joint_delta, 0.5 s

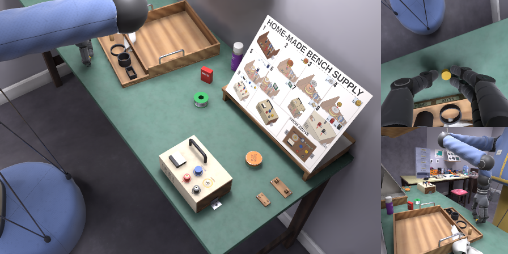R joints 89 -6 -110 110 -68 -10 114, 464 251 24, 0 7 -100, 0 100 7, 26, tips 0 -25 177, 15 23 179, -15 24 178. Torso joints 739. Base. Camera 608 -993 1159, 13 58 -80, 98 -22 0

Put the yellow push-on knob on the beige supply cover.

R499501499500502498499474t500512498i500489498m500490498 B500500500
